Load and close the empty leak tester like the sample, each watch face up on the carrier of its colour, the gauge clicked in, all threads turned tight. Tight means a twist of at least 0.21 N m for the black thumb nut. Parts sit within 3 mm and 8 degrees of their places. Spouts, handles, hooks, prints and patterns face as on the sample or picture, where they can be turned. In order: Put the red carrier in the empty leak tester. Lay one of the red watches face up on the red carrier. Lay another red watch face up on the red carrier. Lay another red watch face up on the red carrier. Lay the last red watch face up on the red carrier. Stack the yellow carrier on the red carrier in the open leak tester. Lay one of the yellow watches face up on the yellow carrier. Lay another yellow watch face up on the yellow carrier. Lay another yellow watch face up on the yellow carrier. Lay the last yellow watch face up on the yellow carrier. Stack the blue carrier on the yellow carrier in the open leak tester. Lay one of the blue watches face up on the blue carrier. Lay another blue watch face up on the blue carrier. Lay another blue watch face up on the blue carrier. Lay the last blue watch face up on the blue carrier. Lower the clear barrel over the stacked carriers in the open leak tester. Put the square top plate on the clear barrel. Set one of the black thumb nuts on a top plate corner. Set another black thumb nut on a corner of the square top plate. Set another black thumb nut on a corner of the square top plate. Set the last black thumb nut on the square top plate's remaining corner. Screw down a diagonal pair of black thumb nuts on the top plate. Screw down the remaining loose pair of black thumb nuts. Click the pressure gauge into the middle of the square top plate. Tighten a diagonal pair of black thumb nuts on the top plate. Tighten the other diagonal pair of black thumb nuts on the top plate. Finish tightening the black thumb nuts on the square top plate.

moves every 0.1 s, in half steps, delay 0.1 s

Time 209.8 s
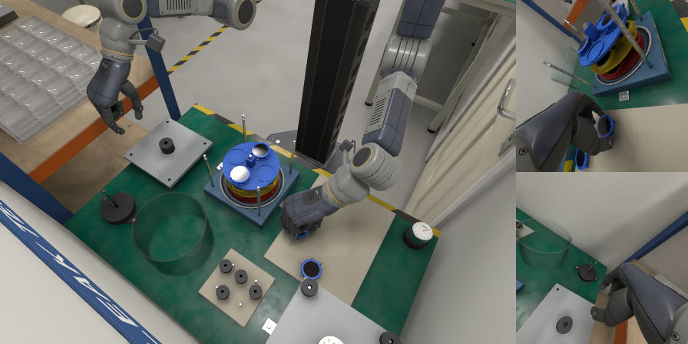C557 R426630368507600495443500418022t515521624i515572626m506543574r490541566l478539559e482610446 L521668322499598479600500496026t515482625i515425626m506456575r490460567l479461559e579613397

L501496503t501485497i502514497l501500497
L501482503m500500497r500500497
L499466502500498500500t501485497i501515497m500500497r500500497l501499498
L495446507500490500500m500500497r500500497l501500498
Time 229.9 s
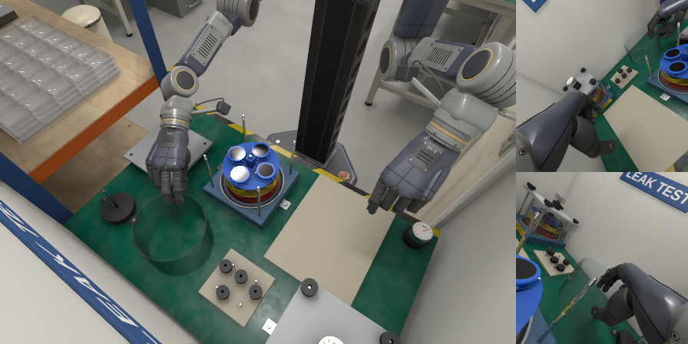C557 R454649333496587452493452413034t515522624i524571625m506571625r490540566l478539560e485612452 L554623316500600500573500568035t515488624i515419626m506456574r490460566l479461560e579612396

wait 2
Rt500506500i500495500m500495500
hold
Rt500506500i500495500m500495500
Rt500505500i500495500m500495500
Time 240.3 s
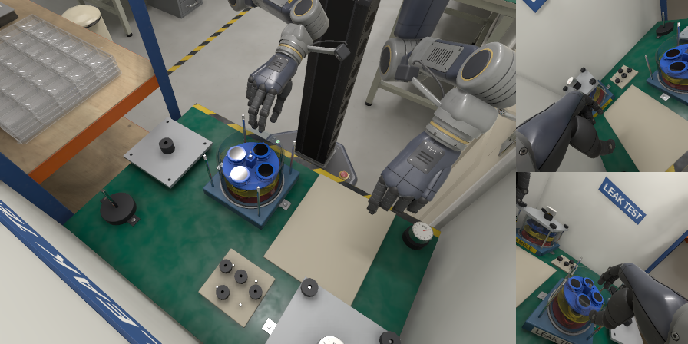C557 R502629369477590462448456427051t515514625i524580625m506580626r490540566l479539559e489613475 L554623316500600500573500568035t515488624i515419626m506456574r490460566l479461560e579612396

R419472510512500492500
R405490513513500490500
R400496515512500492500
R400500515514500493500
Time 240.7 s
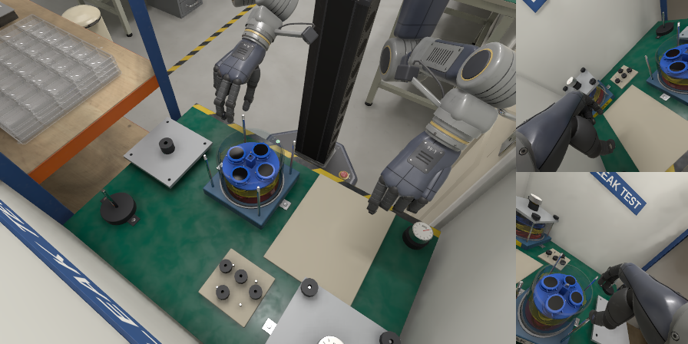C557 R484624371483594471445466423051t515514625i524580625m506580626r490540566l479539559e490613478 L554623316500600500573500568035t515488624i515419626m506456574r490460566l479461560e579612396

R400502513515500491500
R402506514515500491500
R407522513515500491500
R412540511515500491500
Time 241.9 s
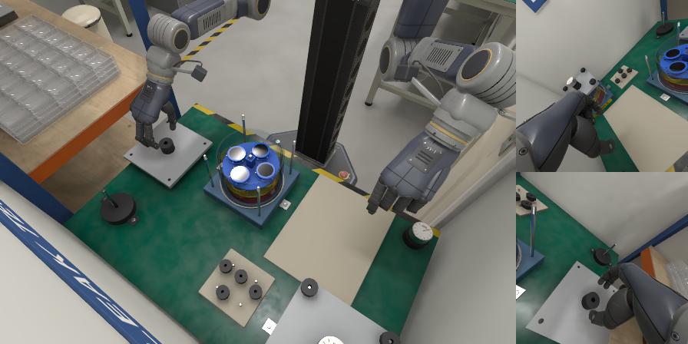C557 R437651376500600500443500418051t515514625i524580625m506580626r490540566l479539559e493614464 L554623316500600500573500568035t515488624i515419626m506456574r490460566l479461560e579612396

R501502503500500500500
hold
hold
R501512503
R501524503
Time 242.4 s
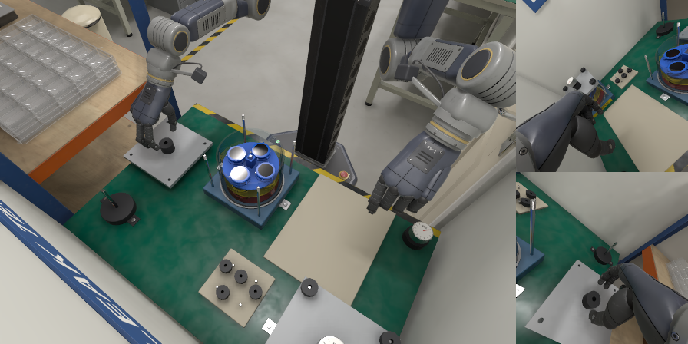C557 R437652377500600500443500418051t515514625i524580625m506580626r490540566l479539559e493614463 L554623316500600500573500568035t515488624i515419626m506456574r490460566l479461560e579612396

R501530503
R502530501
R502528501
R501522503
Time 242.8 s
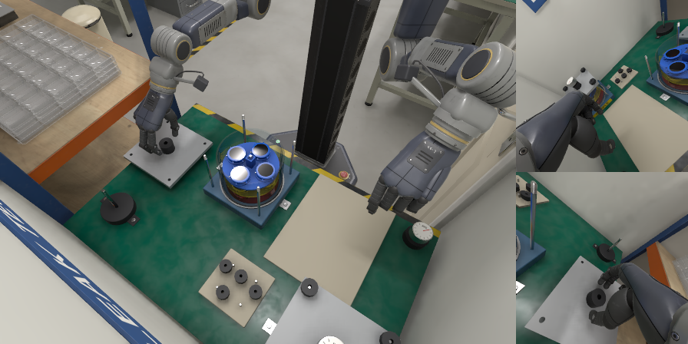C557 R438658377500600500443500418051t515514625i524580625m506580626r490540566l479539559e493614464 L554623316500600500573500568035t515488624i515419626m506456574r490460566l479461560e579612396

R501512503
hold
hold
hold
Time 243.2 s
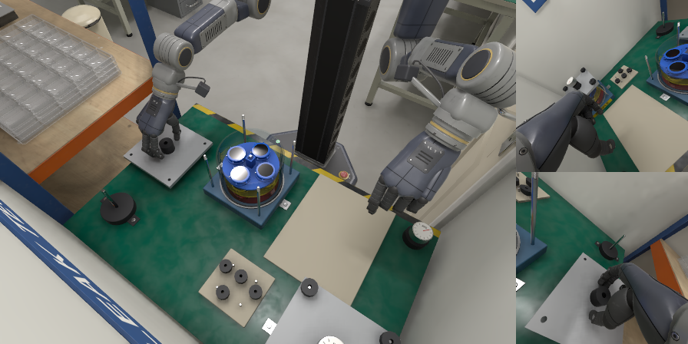C557 R438662377500600500443500418051t515514625i524580625m506580626r490540566l479539559e493614465 L554623316500600500573500568035t515488624i515419626m506456574r490460566l479461560e579612396

Rt500506500i500495500m500495500
hold
Rt500506500i500495500m500495500
Rt500505500i500495500m500495500
Rt500504500i500495500m500495500
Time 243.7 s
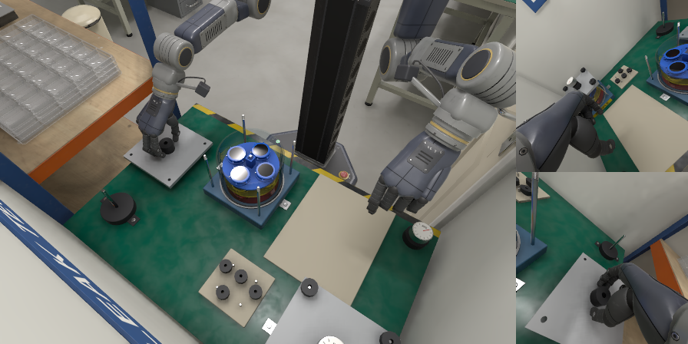C557 R438662377500600500443500418040t515520625i524575625m506574626r490540566l479539559e493614465 L554623316500600500573500568035t515488624i515419626m506456574r490460566l479461560e579612396

Rt500504500i500495500m500495500
R499500502t500505500i500495500m500499500
Rt500505500i500494500
Rt500506499i499497500m500496499
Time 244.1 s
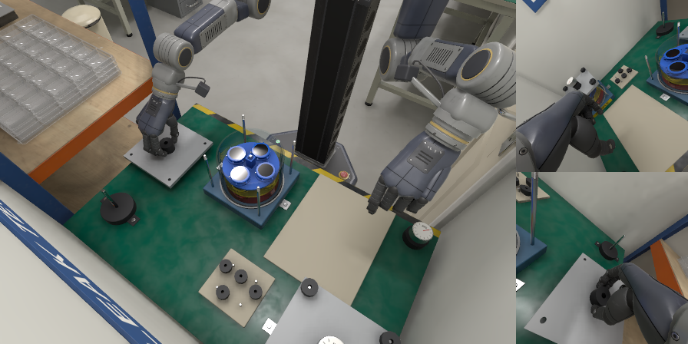C557 R438662377500600500443500418031t515524625i524569626m506571626r490540566l479539559e493614465 L554623316500600500573500568035t515488624i515419626m506456574r490460566l479461560e579612396

Rt501516496i499493498m500490497r500500497l500501498
Rt502523493i498489497m500487496
Rm500489496r500500497l501500497
R501490503t501523493i498488497m500487496r500500497l501500498
R501476503l500500498
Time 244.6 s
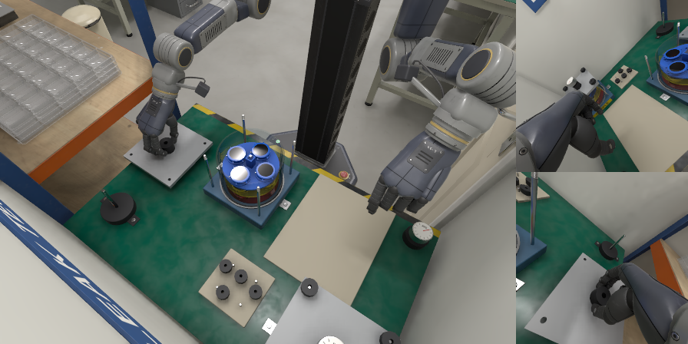C557 R438662377500600500443500418028t516526625i524569626m506570626r490540563l479540557e493614465 L554623316500600500573500568035t515488624i515419626m506456574r490460566l479461560e579612396

R500452500t502524492i498487496r500500497l500500498
R501428498t502527490i498486495m499485494l500500498
R503410499t503530489i498484495m499483493r499500497l500501498
R507406499t503532488l500501498e501498472
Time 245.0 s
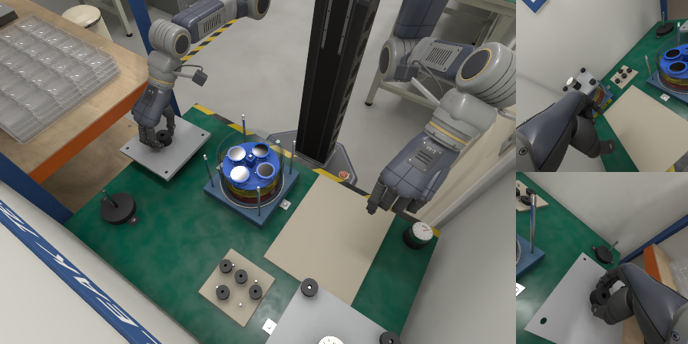C557 R438651377500600500443500418028t515526624i524568625m506569626r491540560l479540554e493614464 L553623316500600500573500568035t515488624i515419626m506456574r490460566l479461560e579613396

R513406495r500501498l500501498
R519406491r500501498l500501498
R526408490
R540416485 L501498503
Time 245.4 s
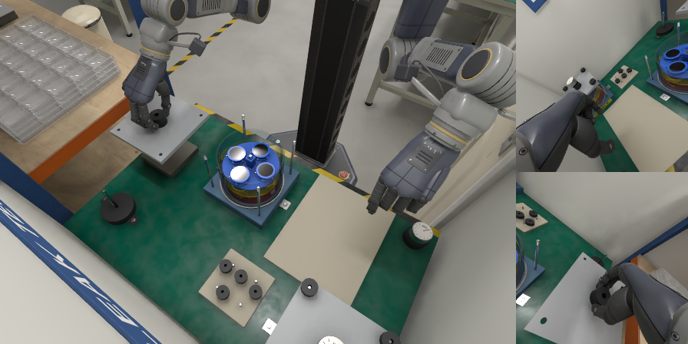C557 R441632375500600500443500418027t515526624i524568625m506569626r490541557l478541551e492613458 L554623316500600500573500568035t515488624i515419626m506456574r490460566l479461560e579613396

R556436477r500502499
R575464470
R585486466
R586494464
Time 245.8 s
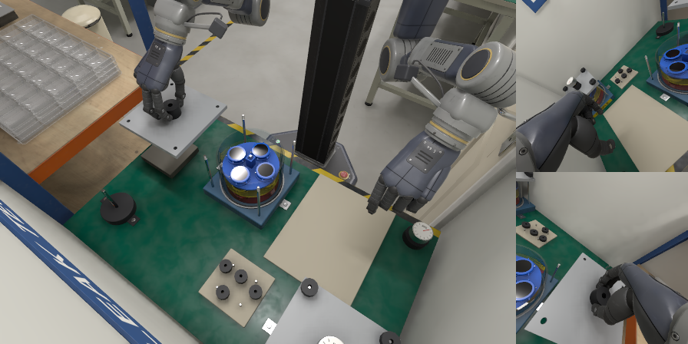C557 R454621369500600500443500418027t515526624i524568625m506569626r490543556l478542551e493612452 L554623316500600500573500568035t515488624i515419626m506456574r490460566l479461560e579613396

R586496464
R586494464
R586494464
R585494466
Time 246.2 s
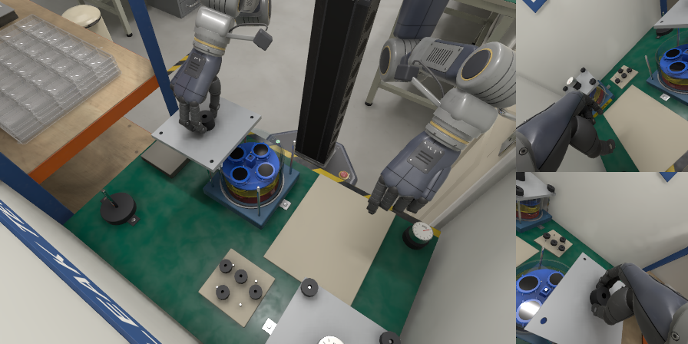C557 R473622361500600500443500418027t515526624i524568625m506569626r490543556l478542551e495611450 L554623316500600500573500568035t515488624i515419626m506456574r490460566l479461560e579613396

R583494467
R577494469
R559500476
R533510489
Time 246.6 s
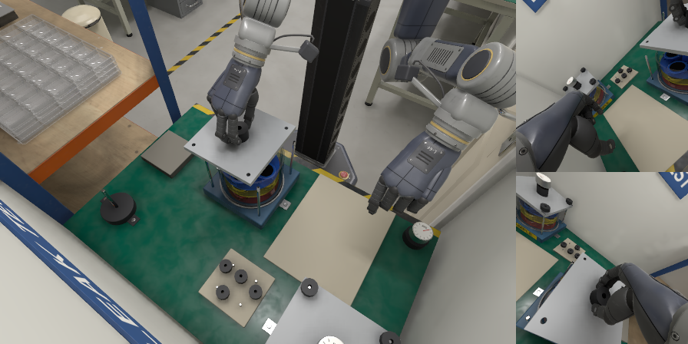C557 R491622353500600500443500418027t515526624i524568625m506569626r490543556l478542551e498609444 L554623316500600500573500568035t515488624i515419626m506456574r490460566l479461560e579613396

R512514499
R501508503
hold
hold
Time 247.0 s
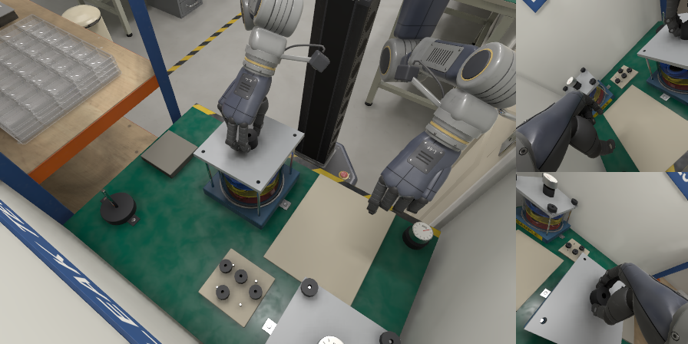C557 R493625352500600500443500418027t515526624i524568625m506569626r490543556l478542551e499609444 L554623316500600500573500568035t515488624i515419626m506456574r490460566l479461560e579613396

R501494503
hold
hold
R501498503500500504500
